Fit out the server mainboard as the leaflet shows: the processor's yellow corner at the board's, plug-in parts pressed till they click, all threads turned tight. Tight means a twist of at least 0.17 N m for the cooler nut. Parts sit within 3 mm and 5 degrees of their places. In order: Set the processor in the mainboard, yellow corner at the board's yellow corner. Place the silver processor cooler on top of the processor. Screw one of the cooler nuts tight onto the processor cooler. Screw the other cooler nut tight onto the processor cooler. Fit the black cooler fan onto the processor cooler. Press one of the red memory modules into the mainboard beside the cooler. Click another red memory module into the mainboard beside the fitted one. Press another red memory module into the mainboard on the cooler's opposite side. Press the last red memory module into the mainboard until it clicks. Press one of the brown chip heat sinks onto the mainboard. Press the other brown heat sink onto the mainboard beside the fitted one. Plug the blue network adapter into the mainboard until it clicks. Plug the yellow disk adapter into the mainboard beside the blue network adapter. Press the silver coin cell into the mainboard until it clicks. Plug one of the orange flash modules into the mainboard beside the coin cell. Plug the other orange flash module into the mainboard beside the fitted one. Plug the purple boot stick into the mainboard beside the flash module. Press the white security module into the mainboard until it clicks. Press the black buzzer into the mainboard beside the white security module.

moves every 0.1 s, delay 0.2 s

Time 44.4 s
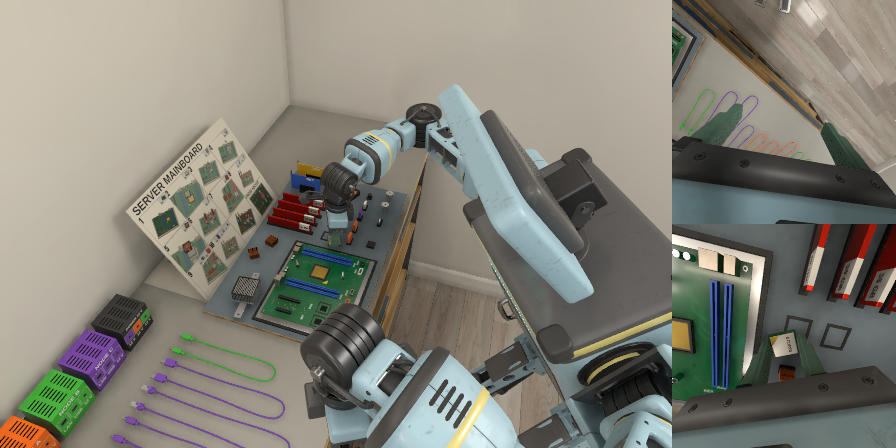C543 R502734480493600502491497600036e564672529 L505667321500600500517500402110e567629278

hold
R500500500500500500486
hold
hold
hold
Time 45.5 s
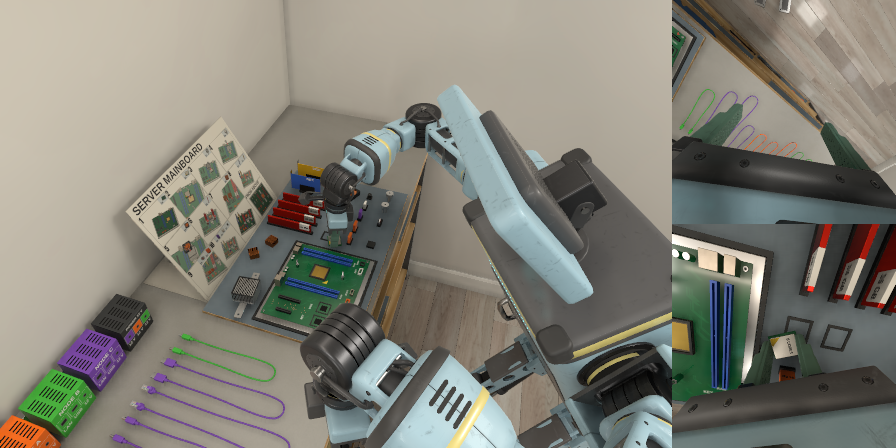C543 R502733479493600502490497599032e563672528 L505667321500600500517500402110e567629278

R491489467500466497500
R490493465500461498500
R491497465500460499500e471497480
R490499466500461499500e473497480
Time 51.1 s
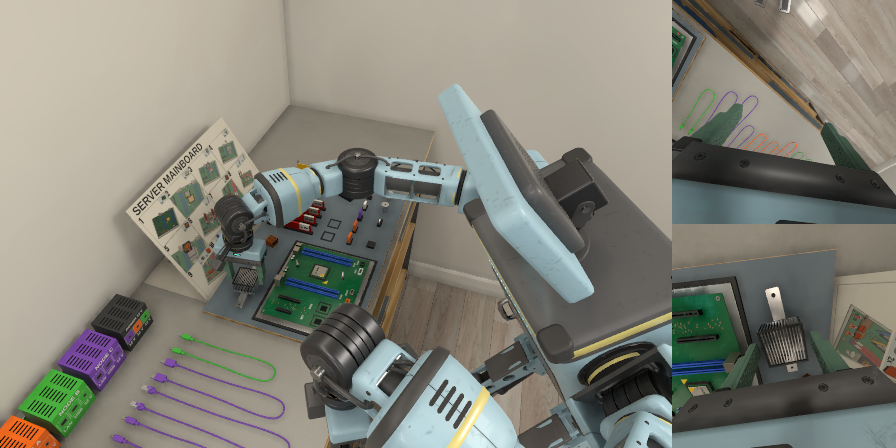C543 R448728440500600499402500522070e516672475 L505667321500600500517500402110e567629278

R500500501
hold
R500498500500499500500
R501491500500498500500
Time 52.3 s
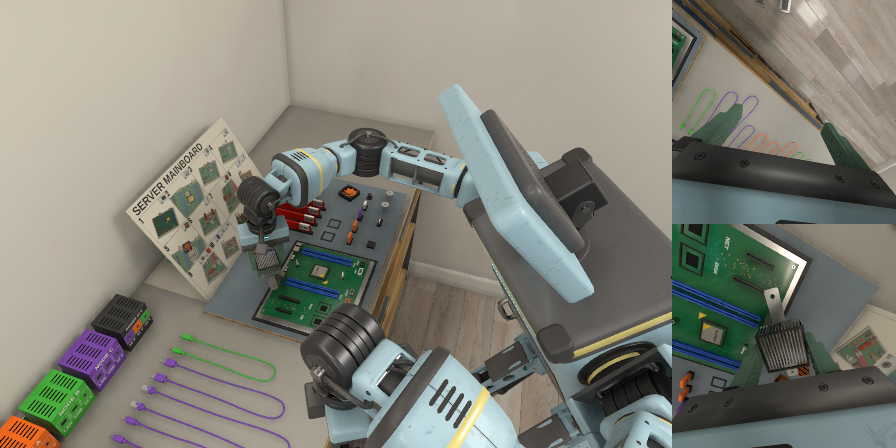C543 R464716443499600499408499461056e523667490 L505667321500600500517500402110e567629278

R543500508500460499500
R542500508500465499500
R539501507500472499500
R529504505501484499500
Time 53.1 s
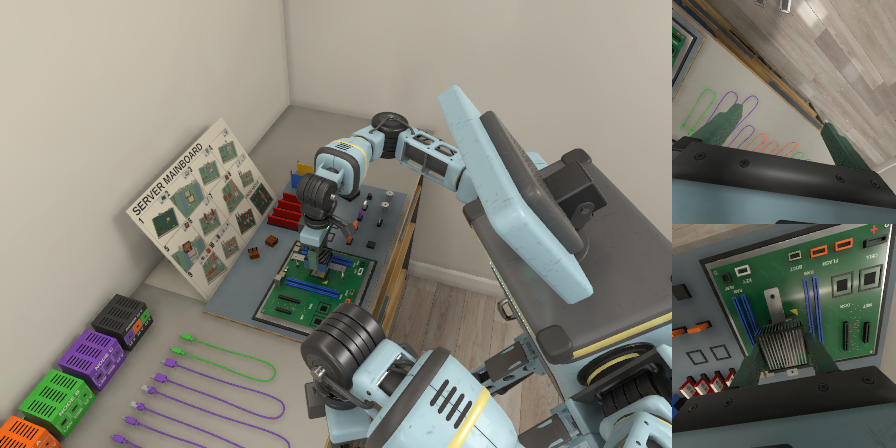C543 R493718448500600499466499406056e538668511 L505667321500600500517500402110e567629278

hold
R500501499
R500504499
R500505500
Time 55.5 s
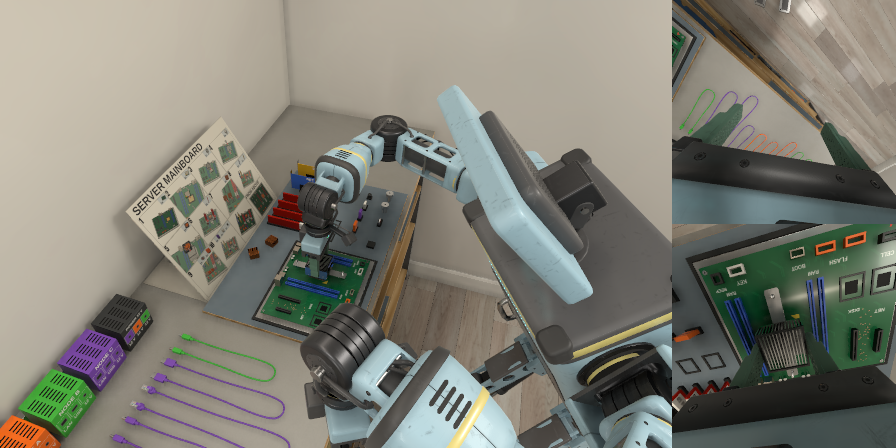C543 R493724448500600499466499406056e538671511 L505667321500600500517500402110e567629278

hold
R500498500
R501490501
R502480502500501500500
R505468507
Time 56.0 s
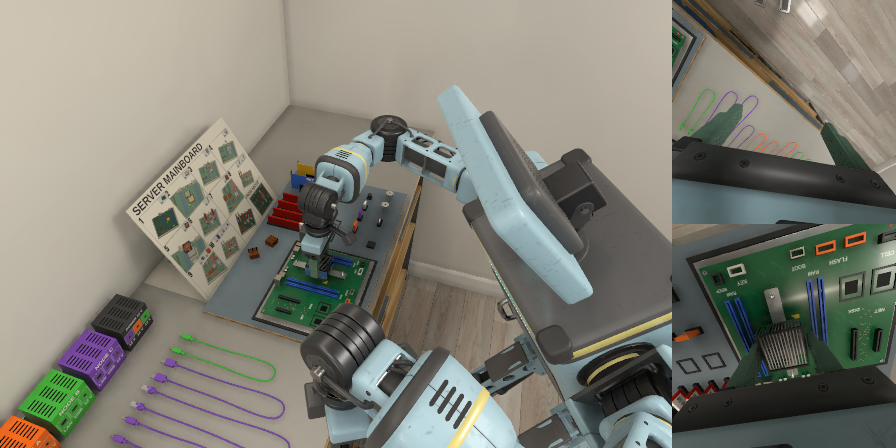C543 R493724448500600499466499406062e538671511 L505667321500600500517500402110e567629278

R509463513500502500475
R516474522500503500500
R522488531500504500500
R530496541500505500500
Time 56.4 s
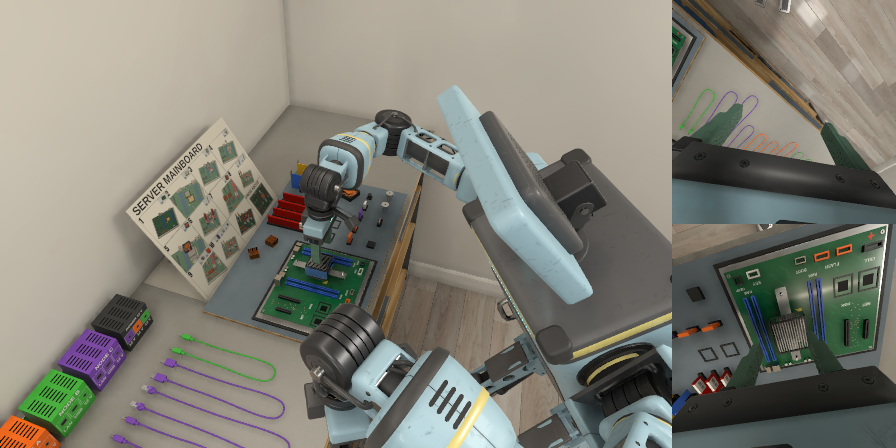C543 R495714450499600499465499406062e541667514 L505667321500600500517500402110e567629278

R535499548500505499500
R537500551500505499500
R537500551500506500500
R537500550501506500500
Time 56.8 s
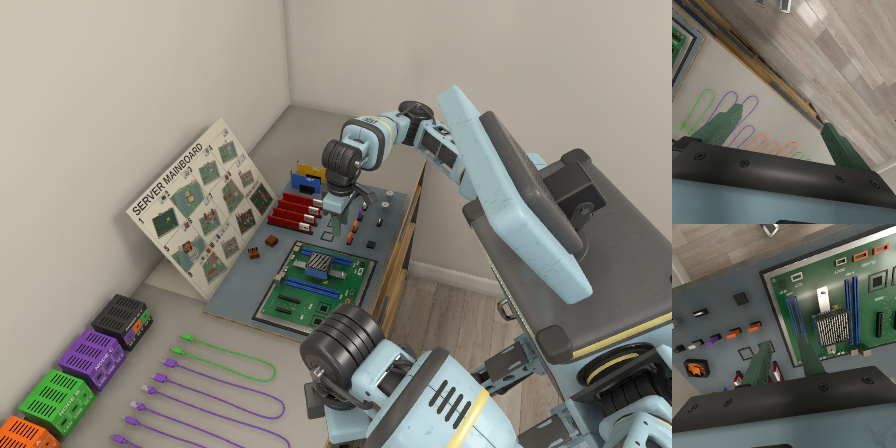C543 R508708468499600499458499409037e558668526 L505667321500600500517500402110e567629278

R537500551501506499500e563507515
R536500550500505499500e562510508
R535502547500505500500e559510502
R529506539501505500500
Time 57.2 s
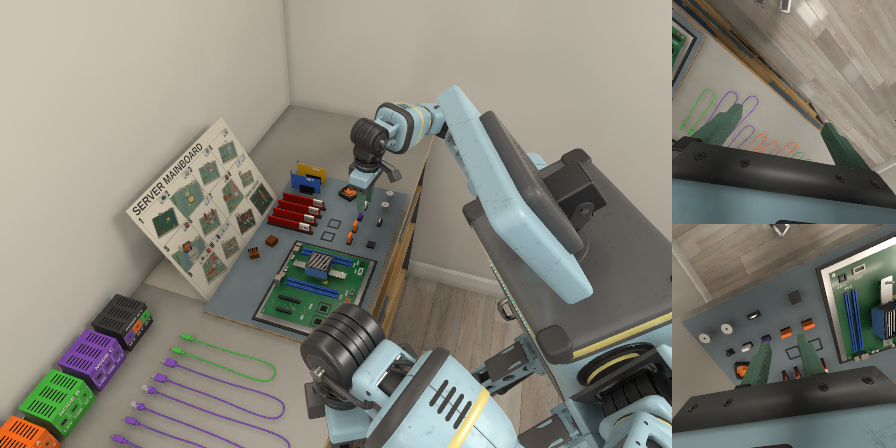C543 R525708491499600500450499413037e587670535 L505667321500600500517500402110e567629278

R521514529500503499500e539500497
R513528519500502499500e527493496
R508537512e520495497
R504531505501501500500e508498498
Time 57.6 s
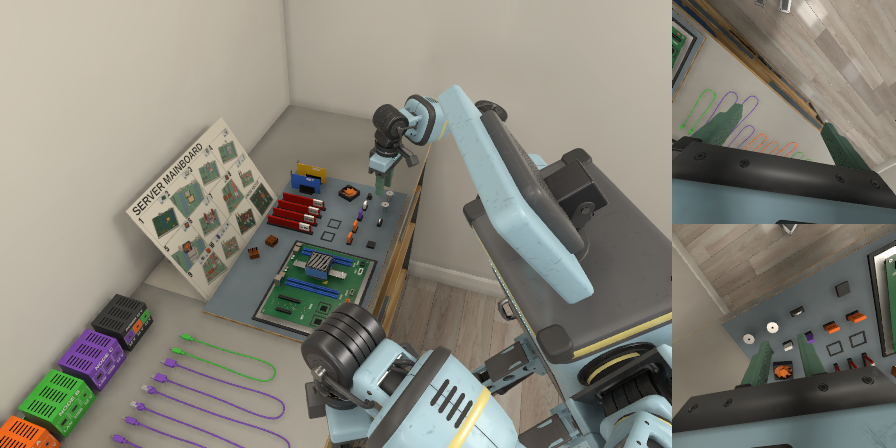C543 R538711508499600499445499417037e609673534 L505667321500600500517500402110e567629278

R501521501e503500500
R500510500
hold
R500501500
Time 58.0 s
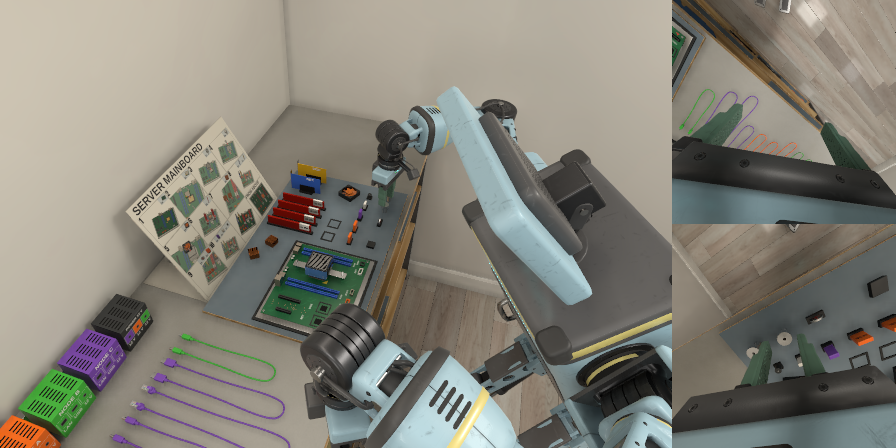C543 R541725511500600500443500418037e614672534 L505667321501600500517500402110e567629278

hold
R500500500
R500503500
R500507499499500500500
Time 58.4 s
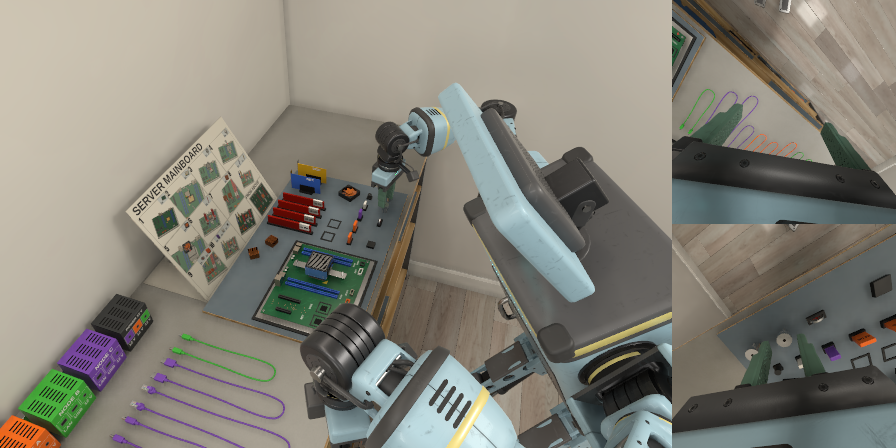C543 R540725511499600500443500418037e614672534 L505667321500600500517500402110e567629278

R500511499
R500512500
R500508500
R500504500500500500474
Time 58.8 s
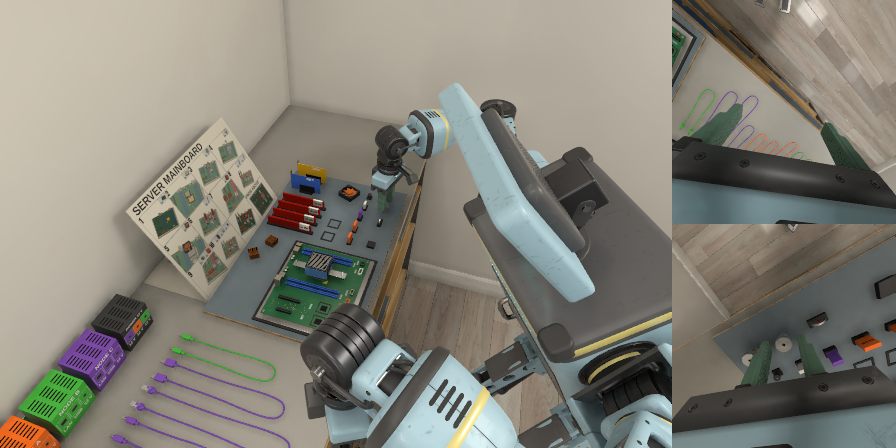C543 R540729511499600499443499418037e614671534 L505667321500600500517500402110e567629278

hold
hold
hold
R500498500
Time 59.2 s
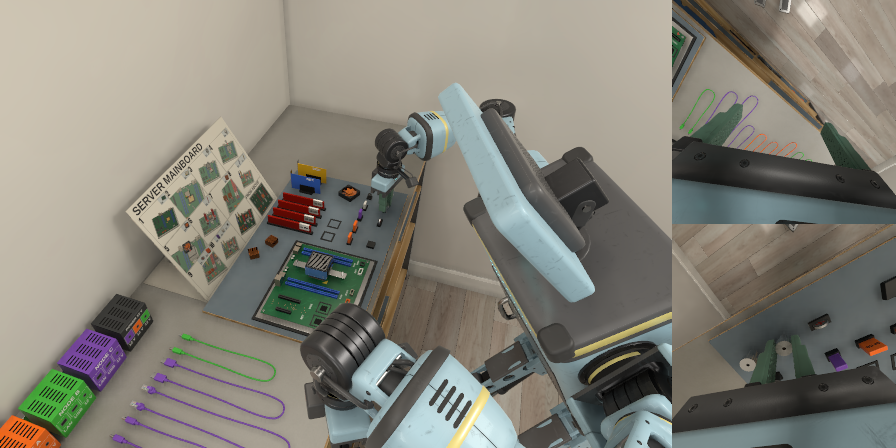C543 R540731511499600499443499418021e614671534 L505667321500600500517500402110e567629278

R500492500
R499486499
R493480494
R485476486500497500500e478501503
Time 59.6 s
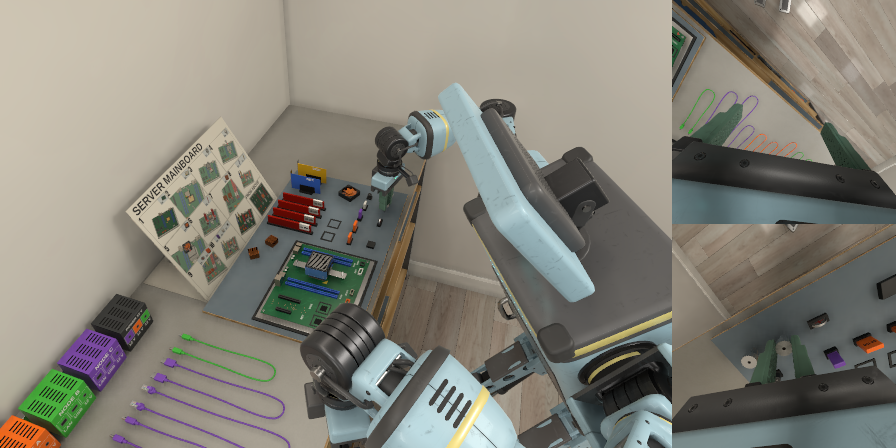C543 R540728511499600499443499418021e614671534 L505667321500600500517500402110e567629278

R473479475500492500500e461502505
R463484465500487500500e443500503
R458489460501484500500e436496499
R457494459500482500500
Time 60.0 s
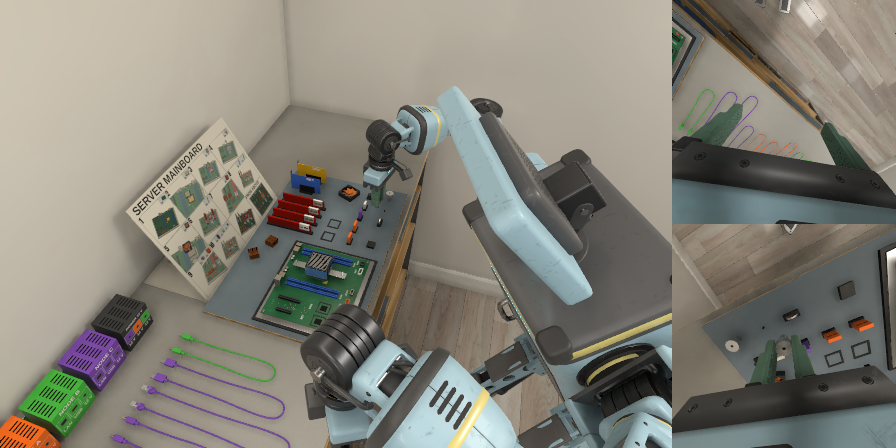C543 R531719503499600499450499413021e605672535 L505666321500600500517500402110e567630278

R456495458500481500500
R456497457500481500500
R456498458500481501500
R456498459499481501500e445495474
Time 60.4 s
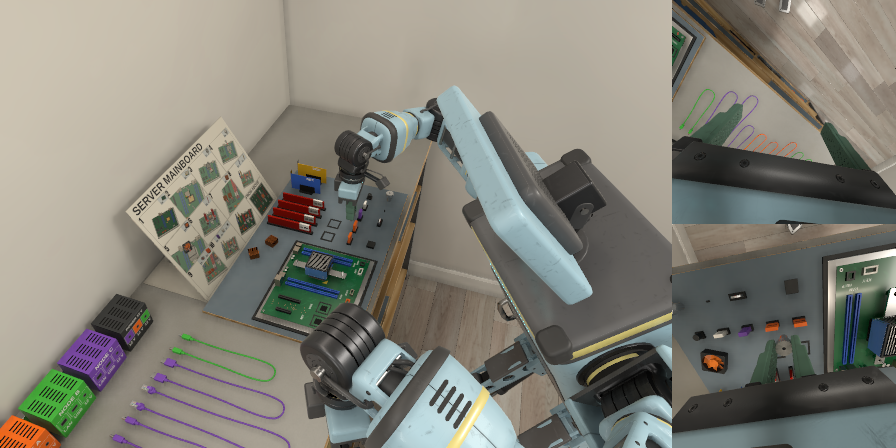C543 R512716484500600500476500403021e576670533 L505666321500600500517500402110e567629278

R457500459500481500500
R457500459500483501500
R461501462500487501500
R466502468500492501500
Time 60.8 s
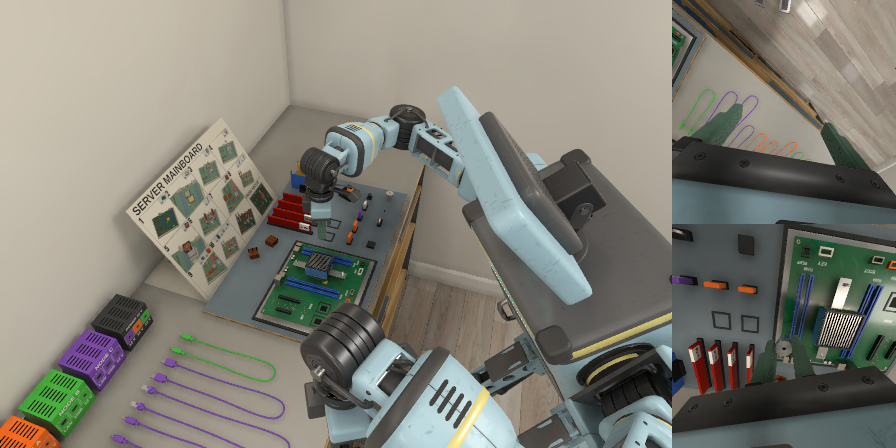C543 R492716466500600499505499400021e550668521 L505667321500600500517500402110e567629278

R476505478500496501500
R487506488
R496504496
hold
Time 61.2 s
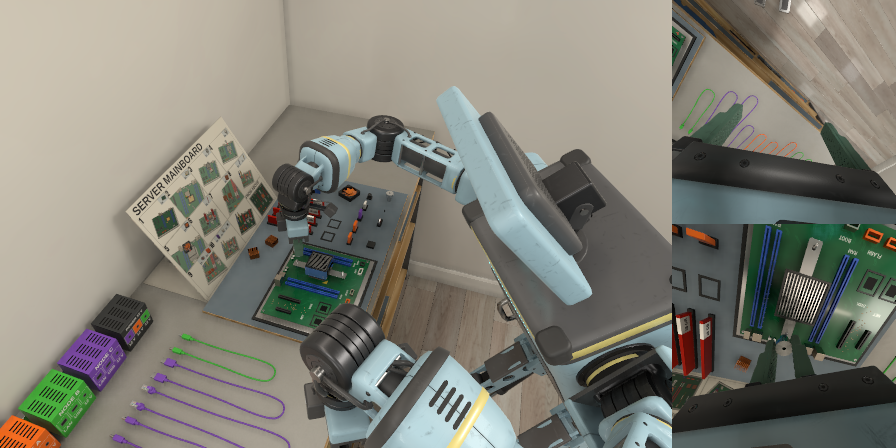C543 R479717453500600499516499401021e535669508 L505667321500600500517500402110e567629278

R500501501
hold
hold
R500500500500498500500
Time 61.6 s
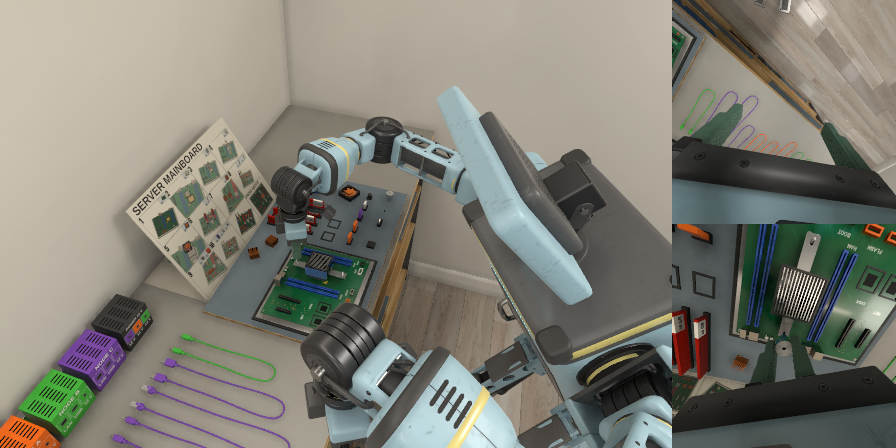C543 R479718453499600499516499401021e534669507 L505667321500600500517500402110e567629278

R500501500500487499500
R500502500500475499500
R501502500499471500500
R501502500499472500500
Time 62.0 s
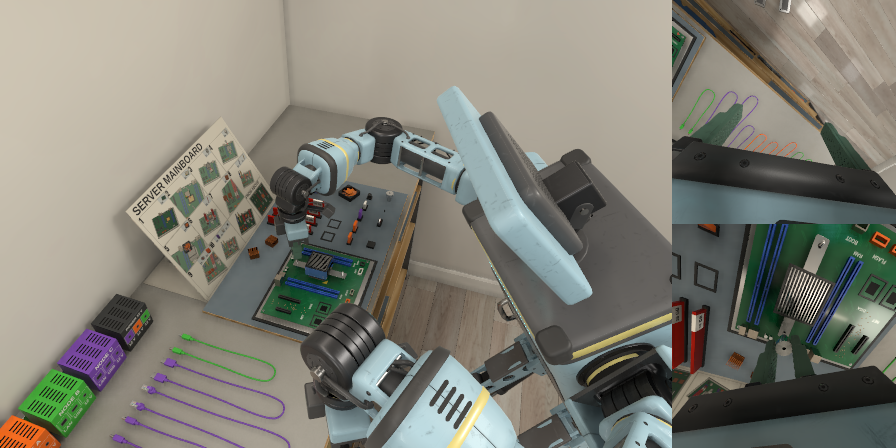C543 R479718453500600499530499405021e534669507 L505667321500600500517500402110e567629278

R500503500500482500500
R499505500
R500506500e500498500
R500507500
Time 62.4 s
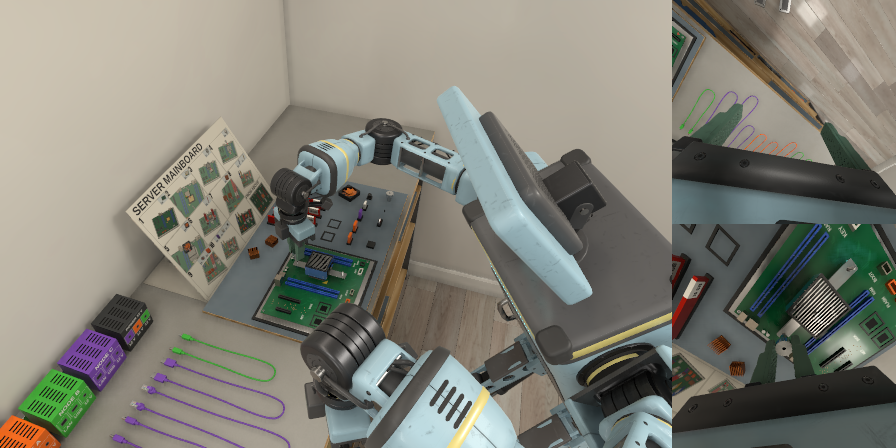C543 R479720453500600499559499419021e534670507 L505667321500600500517500402110e567629278

R500506500
R500504500
hold
hold
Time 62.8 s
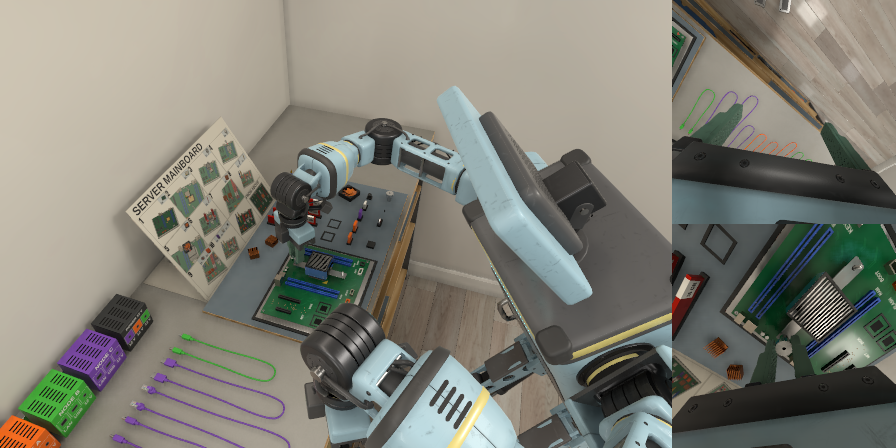C543 R479722453500600499559499419021e534670507 L505667321500600500517500402110e567629278

hold
R500500500500524500500
R500499500500548500500
R500499500500555500500
R500499500500555500500e500498500
